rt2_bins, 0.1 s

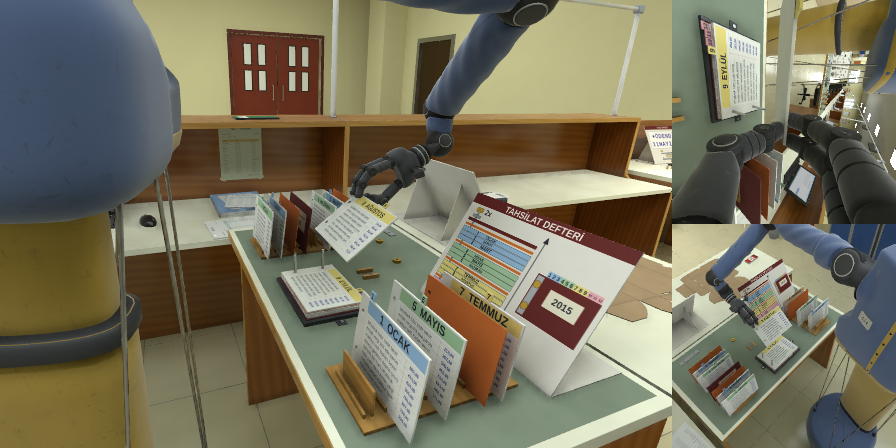R 381 -582 1048, -23 84 -48, -14 46 87, 0, tips 0 -10 176, 15 11 178, -15 10 178. Base. Camera -664 -379 1333, 94 -12 -33, -12 -99 3

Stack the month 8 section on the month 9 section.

0 129 132 123 132 130 128 255 128 128 128 128 128 128 128 128 128 128 128 128
